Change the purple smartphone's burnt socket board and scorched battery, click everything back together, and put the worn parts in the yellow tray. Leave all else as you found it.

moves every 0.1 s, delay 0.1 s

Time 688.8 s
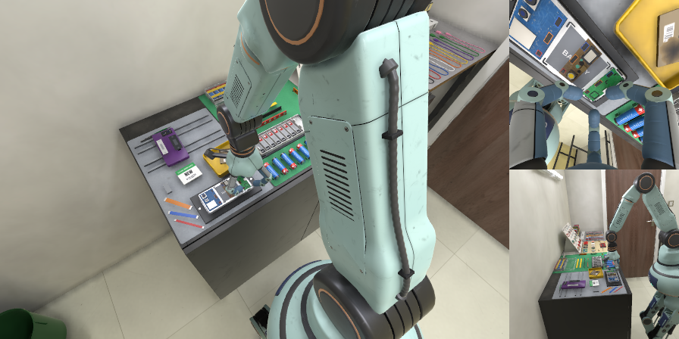C555 R495652345503600498556500583037t500473632i523513633m477513633e517516305

R499500502499470501500
R499500503499470501500
R499501503500470501500
R499501502500470501500
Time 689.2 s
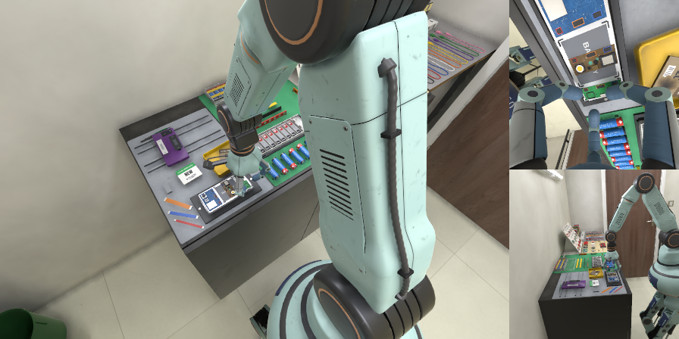C555 R494652346502600498513501599037t500473632i523513633m477513633e517517305

R499500502500470501500
R499500503500470501500
R499500503500470501500
R499500503500470501500
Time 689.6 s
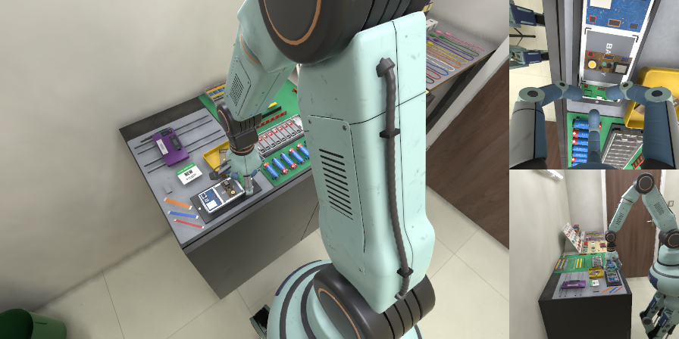C555 R494652348502600499468501595037t500473632i523513633m477513633e517517306

R499500503500470501500
R499500502500470501500
R499500503500470501500
R499500503500470501500
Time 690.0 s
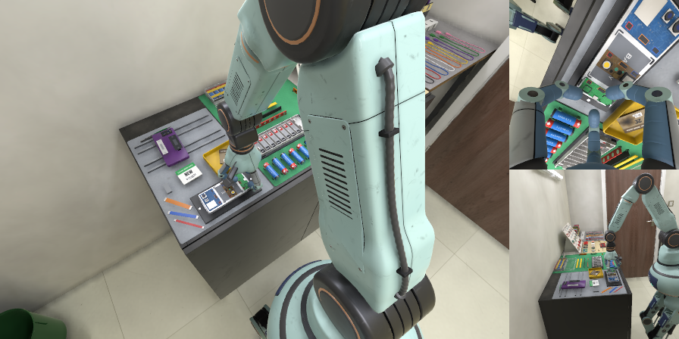C555 R493652349501600500429500571037t500473632i523513633m477513633e517517306

R499501503500472501500
R499504502500479500500
R499506501500487500500
R500505501
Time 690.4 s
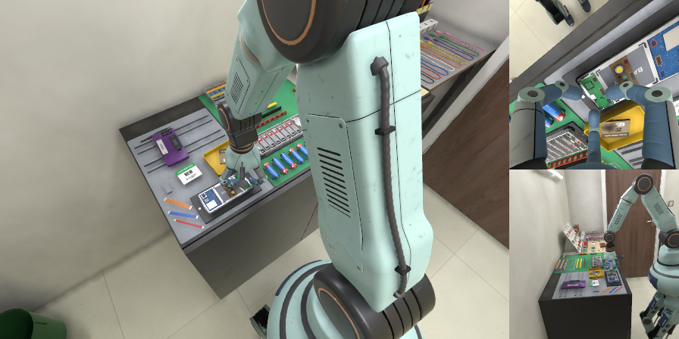C555 R493653350500600500410500544037t500473632i523513633m477513633e516518307

R502502501
R502500501500500500500
hold
R501500501
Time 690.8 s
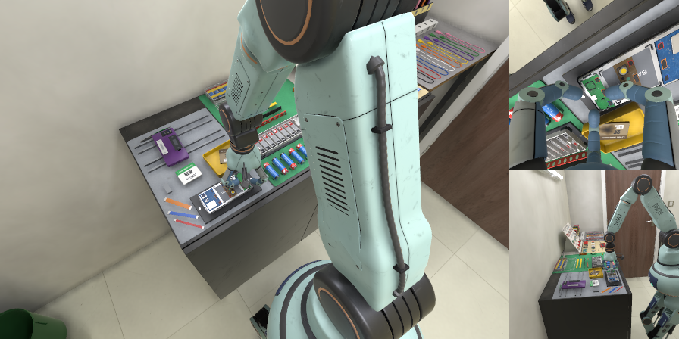C555 R493654350500600500410500543037t500473632i523513633m477513633e516518308

R500499500
R499495499
R499492499500498500500
R498493500500490500500
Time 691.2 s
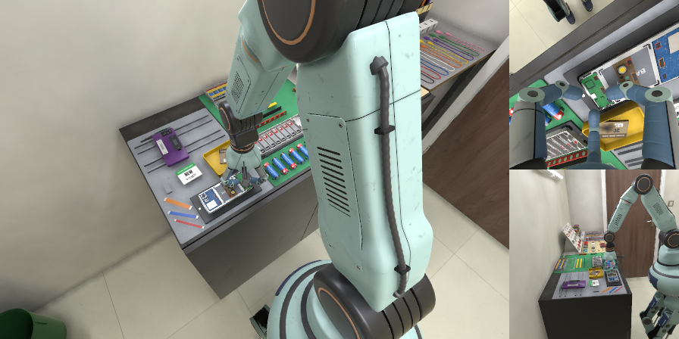C555 R493652350500600500409500542037t500473632i523513633m477513633e517517307

R496496501500482500500
R496498502500478500500
R496499502500477500500
R496498502500477500500
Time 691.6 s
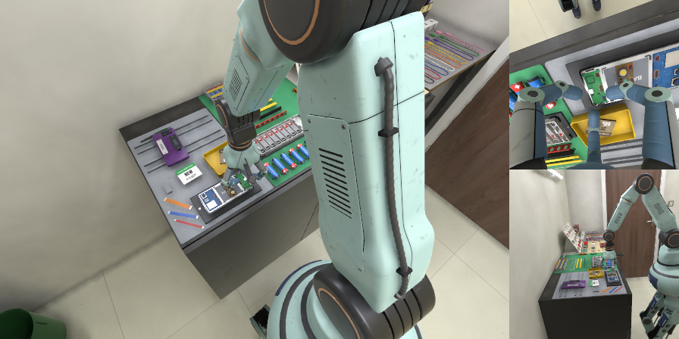C555 R492650350500600500401500513037t500473632i523513633m477513633e516517306

R497498502500479500500
R498499501500487501500
hold
hold
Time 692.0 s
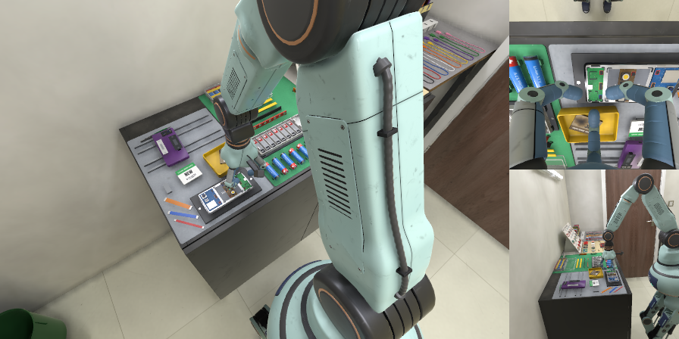C555 R491650351499600500400500492037t500473632i523513633m477513633e516517306

hold
R498500495500512499500t500512501i489494500m510494500
R496500490500523499500
R495500488500527500500t500500499i498499499m502499499
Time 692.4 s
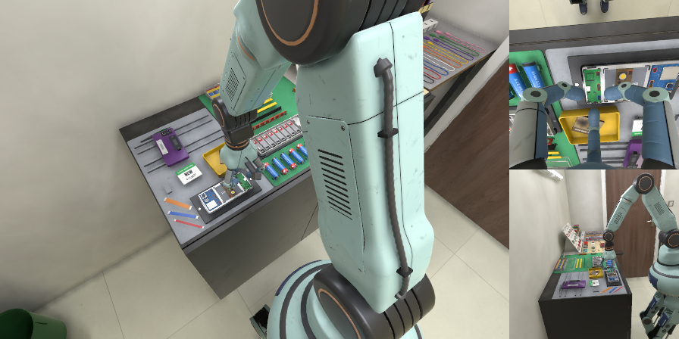C555 R490650348500600500401500514018t500483633i515509633m485509633e516517305

R496500488500527500500t500501498i497498497m504498497
R496500488500527500500t500502500i498499500m503498500
R496500489500527500500t500503501m503498501
R496500489500527500500t500503501i498499501m502499501
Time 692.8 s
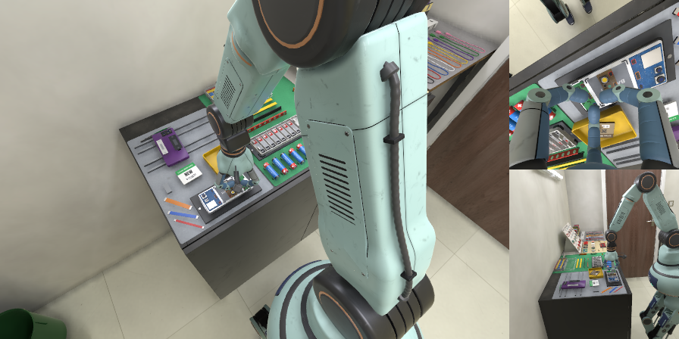C555 R488650344500600500413500549016t500483633i514508632m487508632e515516302

R495499489500527500500t500502499i497498499m502499499
R495499489500527500500t500500499i499500500m501500500
R496500489500525500500t500502498i497498498m503498498
R498501493500516500500t500501501i501500501m500500501
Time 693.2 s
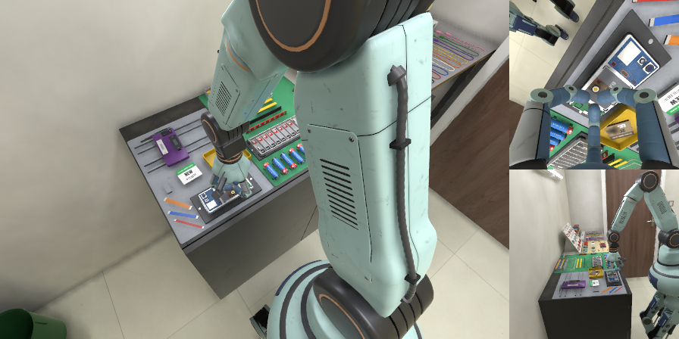C555 R486650339500600500439500579012t500485632i512507632m488507632e515515300

Rt500501501
Ri501501501
hold
hold
R498506500
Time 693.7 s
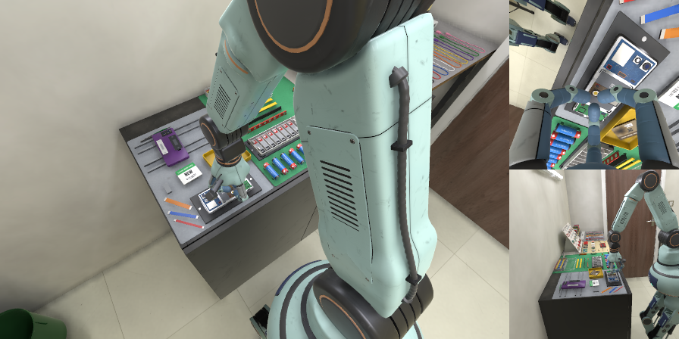C555 R486650338500600500443500582012t500486633i512507633m488507633e515515300

R497512501500501500500
R498509501
hold
hold
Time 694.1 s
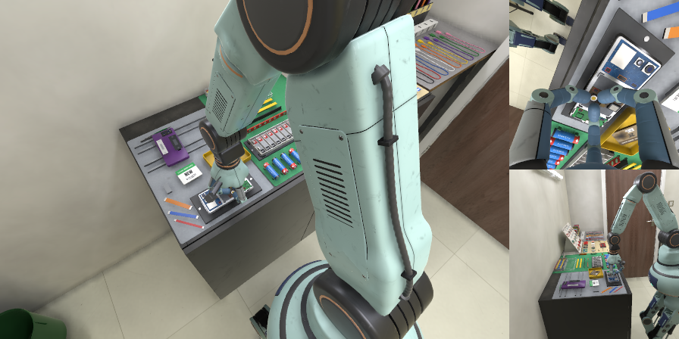C555 R485653338500600500444500583012t500486633i512507633m488507633e513516302

Rt500505500i496497500m505497500
hold
Rt500505500i495497500
Rt500505500i495497500m505497500
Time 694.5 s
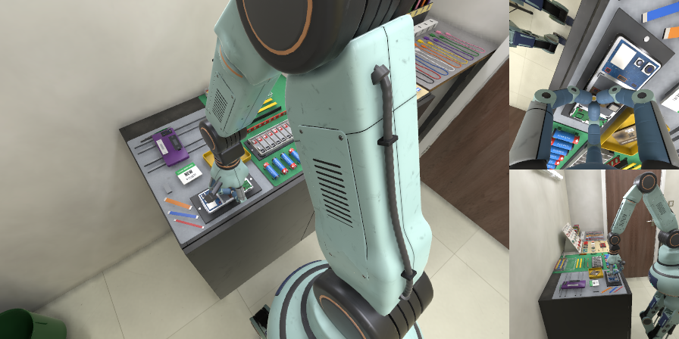C555 R485653339500600500443500583004t500490633i509505633m492505633e513516302

Rt500501499i498499498m502499498
Rt500502497i496497495m505497495
R500501500
Ri496498497m504498497
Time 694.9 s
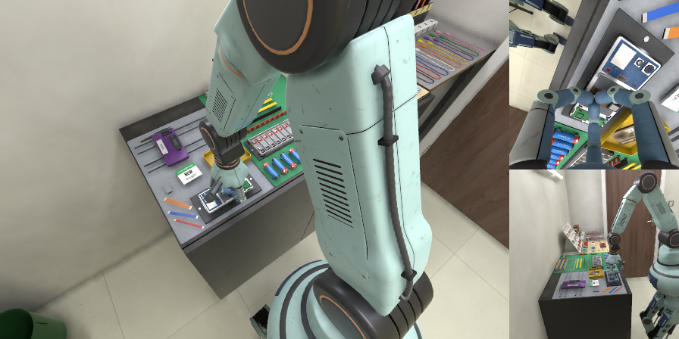C555 R485653338500600500443500582004t500490633i509505633m492504633e513516302

hold
hold
R500496500
R500492500
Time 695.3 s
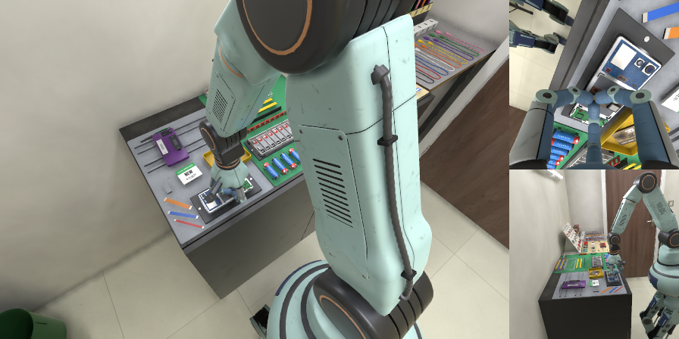C555 R485653338500600500443500582004t500489633i509505633m492504633e513516302

R500494500
R500498500
hold
hold
R511500507
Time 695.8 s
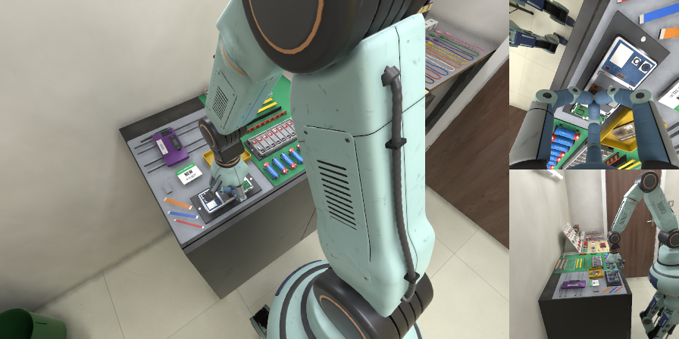C555 R485651338500600500443500582004t500489633i509505633m492504633e514515301

R522501514
R524502516
R519502513500501500500
R511501508
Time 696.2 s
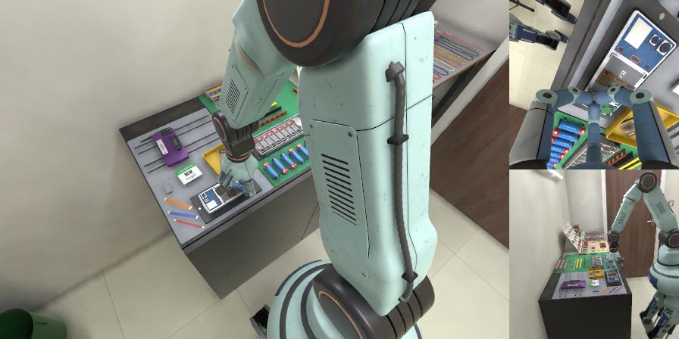C555 R493652344500600500444500583004t500489633i509505633m492504633e517516304

hold
hold
hold
R500503500
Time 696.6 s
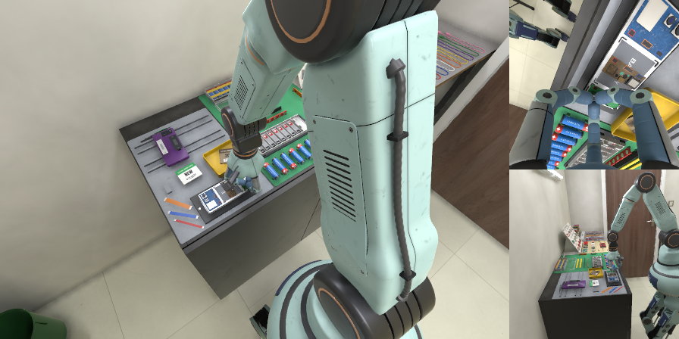C555 R495652345500600500444500583004t500489633i509505633m492504633e518516304

R500506500
R500505501
hold
hold
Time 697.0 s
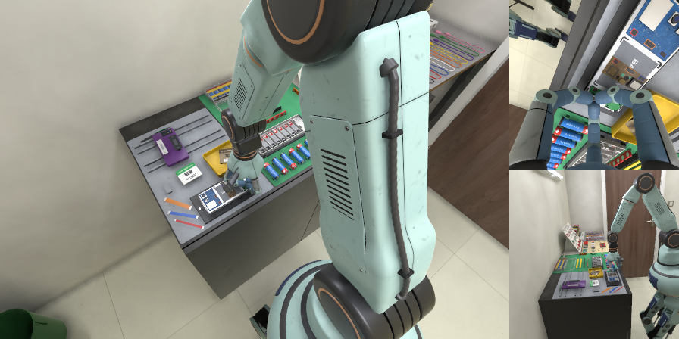C555 R495653345500600500444500583004t500489633i509505633m492504633e517517305

R499500499
R500500499
hold
hold
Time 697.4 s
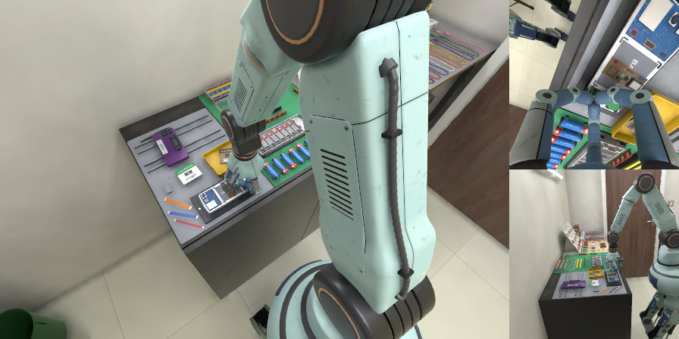C555 R495653345500600500444500583004t500489633i509505633m492505633e517516305

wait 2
Rt500502499i498499499m502498499
Rt500499500i499500500m501500500
Rt500498500i502501500m498501500
Rt500496500i503502500m497502500
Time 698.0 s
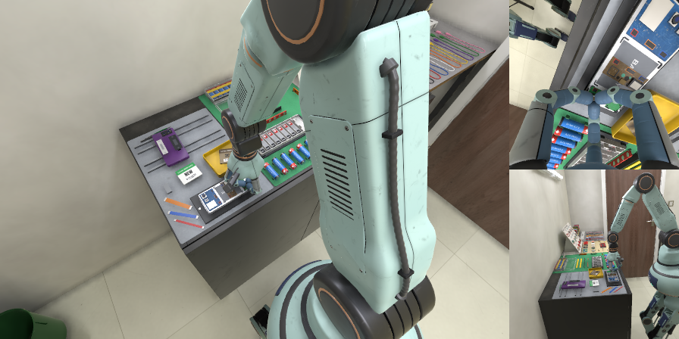C555 R495653345500600500444500583004t500489633i509505633m492505633e517516305

Rt500497500m496503500
Rm497502500
hold
hold
hold
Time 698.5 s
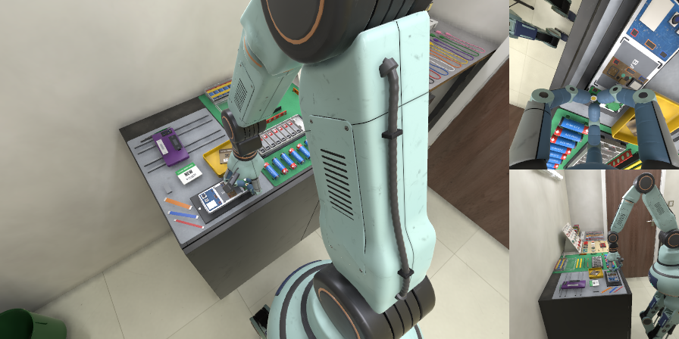C555 R495653345500600500444500583012t500486633i512507633m488507633e517516305

hold
R500497500
R499493500500499500500t500496500i504502500m497502500
R494494501500489500500
R488497502500478500500
R485498502499472500500
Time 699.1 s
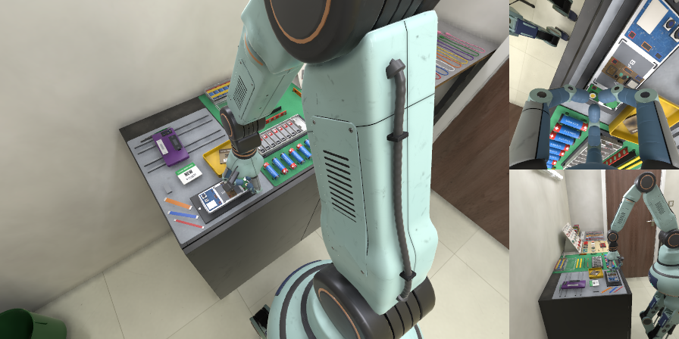C555 R493651345500600501435500576018t500482633i515508633m486509633e517516304

R485498502500472500500
R486499502500473501500m499500499
R486499502500473501500
R485498503500472500500
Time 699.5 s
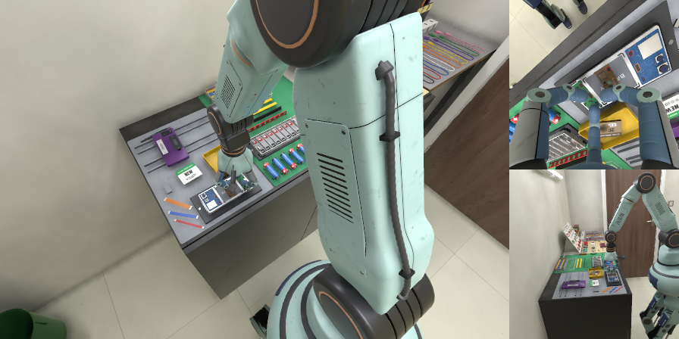C555 R487651346500600500410500543020t500482633i516509633m485509633e514517304

R485498502500472500500
R486498502500473500500
R487499502500475500500
R492499501500484500500
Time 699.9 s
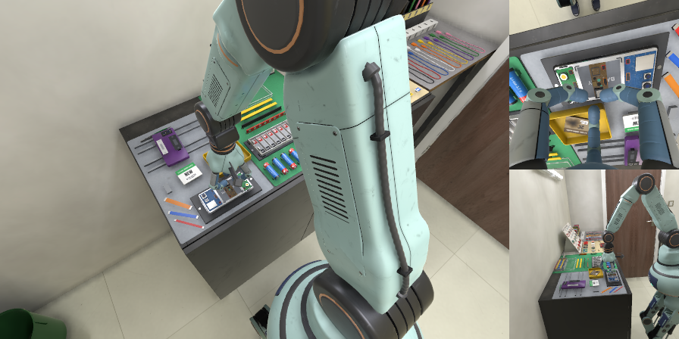C555 R481650347500600500400500502020t500482633i516509633m484509632e511518305

R498500500
R500500500
R500500500500500501500
hold
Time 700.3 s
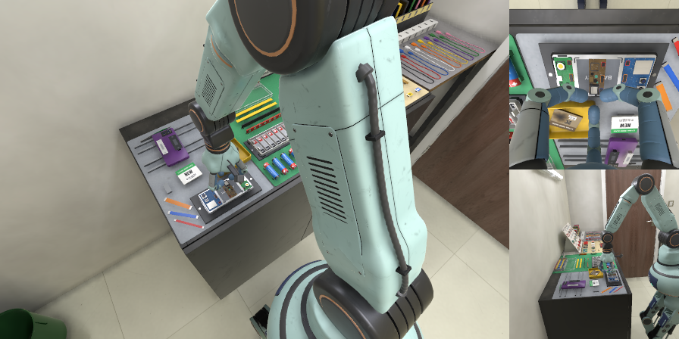C555 R479650347500600500400500492020t500482633i516509633m484509632e511518305

hold
R500508500500502500500
R500514500500503500500
R500511500
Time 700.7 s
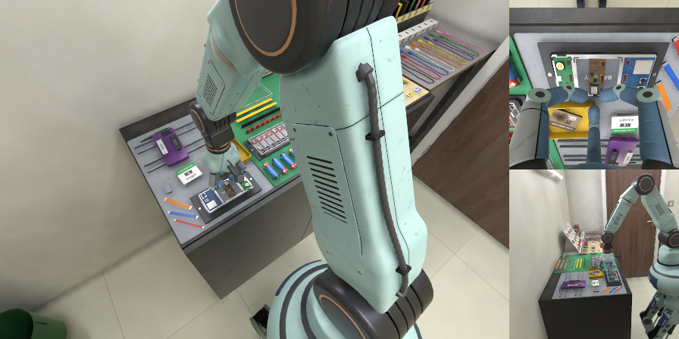C555 R479652347500600500400500494020t500482633i516509633m484509632e510520307

R500503500500501500500
hold
hold
Rt500505500i495498500m504498500
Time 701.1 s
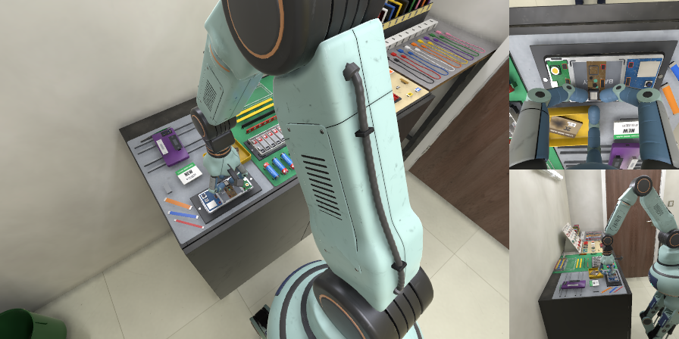C555 R479654347500600500400500495020t500482633i516509633m484509632e510520307

hold
Rt500505500i495497500m504498500
Rt500499500i500499499m504498500
Rt500499499m504498500
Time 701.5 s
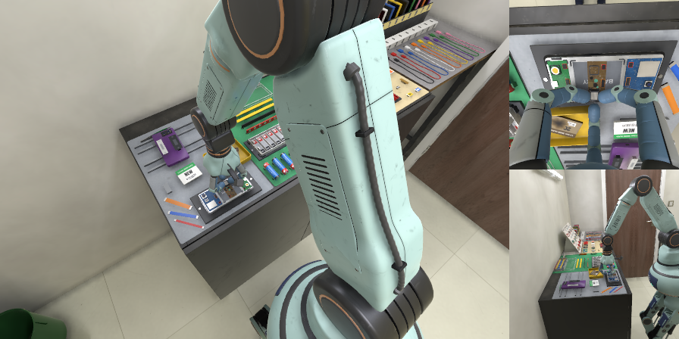C555 R479653347500600500400500495013t500485633i512508634m488507632e510520307

Rm504497500
Rm504497500
Rm504497500
Rm504498500
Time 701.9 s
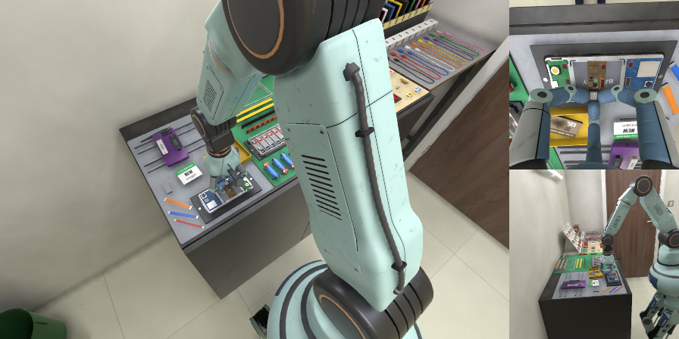C555 R479654347500600500400500495010t500484633i513507633m493504633e510520307

Rt500502499i497499498m502499498
Ri497498498
Rt500503499m501500498
hold
